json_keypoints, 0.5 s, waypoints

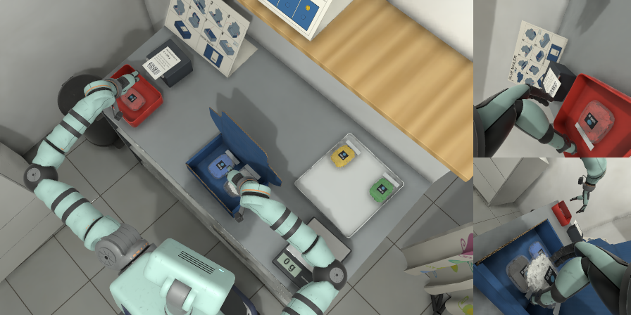R 452 153 113, 22 -2 -98, 7 100 0, 59, tips 13 2 105, 18 74 106, 3 74 105. L 436 652 122, 3 38 -93, -100 1 -2, 76, tips 13 5 104, 18 -83 105, 3 -84 105. Base. Camera 195 -138 1511, 21 24 -95, 69 -73 -3
{"right": {"points": [426.0, 155.0, 230.5, 449.4, 113.6, 113.4, 455.0, 192.6, 113.4], "thumb": [13.0, 2.2, 104.7], "index": [17.6, 74.3, 105.5], "middle": [3.2, 73.6, 104.9]}, "left": {"points": [432.9, 606.6, 232.7, 388.3, 652.4, 120.4, 484.2, 651.3, 122.8], "thumb": [12.6, 5.1, 104.5], "index": [17.8, -83.1, 105.5], "middle": [2.9, -83.7, 105.0]}, "base": [0.0, 0.0, 0.000]}

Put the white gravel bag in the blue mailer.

{"right": {"points": [435.3, 250.4, 206.8, 458.3, 218.7, 89.0, 462.9, 282.7, 90.1], "thumb": [12.1, 22.2, 103.7], "index": [16.9, 61.4, 104.4], "middle": [3.2, 67.6, 104.9]}, "left": {"points": [432.7, 607.0, 232.5, 387.9, 652.8, 120.1, 484.2, 651.6, 122.6], "thumb": [12.9, 5.3, 104.5], "index": [17.8, -83.1, 105.4], "middle": [2.9, -83.8, 105.0]}, "base": [0.0, -0.1, 0.000]}
